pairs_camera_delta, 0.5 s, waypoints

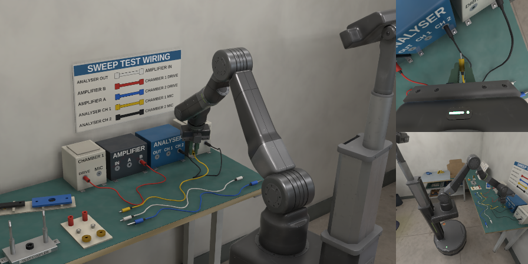R -20 77 2136, -9 78 61, 97 -5 22, 12. Base. Camera 989, 4 -92 -39

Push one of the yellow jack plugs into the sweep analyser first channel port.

position x=-66 y=+10 z=+21 rotation rx=+1.1 ry=-18.9 rz=-7.3 grip=-12 | base forward=+0 left=+0 turn_left=+0.0
